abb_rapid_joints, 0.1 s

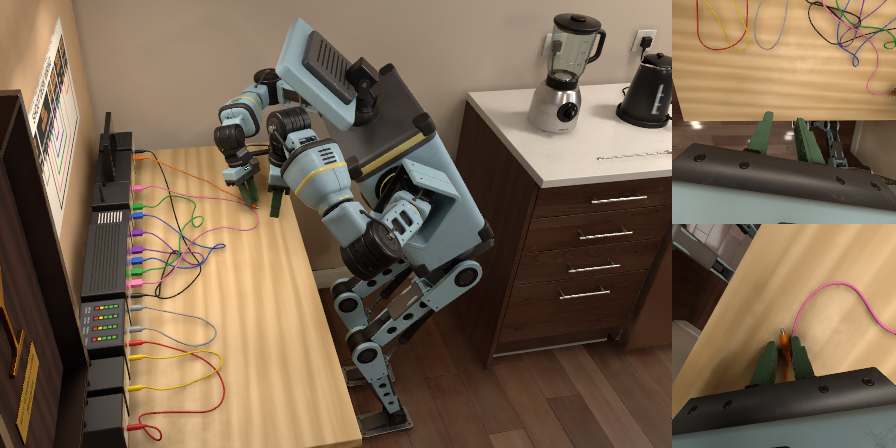R joints 118 51 -92 115 105 -80 -73, 413 -175 26, -26 24 -94, 70 71 -1, 21. L joints 147 58 -71 113 115 -115 50, 409 287 320, 13 -3 -99, -22 -98 0, 31. Torso joints 333. Base. Camera 589 1504 1184, -21 -78 -59, -97 22 5
T_ROB_R: MoveAbsJ [117.6,50.7,-92.4,115.4,104.7,-79.7,-72.8], vmax, fine, tool0;
T_ROB_R: g_MoveTo 20.6;
T_ROB_L: MoveAbsJ [147.2,58.1,-70.6,112.9,114.9,-115.1,50.1], vmax, fine, tool0;
T_ROB_L: g_MoveTo 30.9;
Set_torso [332.5];
Set_base [0.0,0.0,0.0];

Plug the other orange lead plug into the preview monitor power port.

T_ROB_R: MoveAbsJ [116.8,50.7,-92.7,115.3,103.9,-79.1,-73.0], vmax, fine, tool0;
Set_base [-0.1,0.0,0.0];
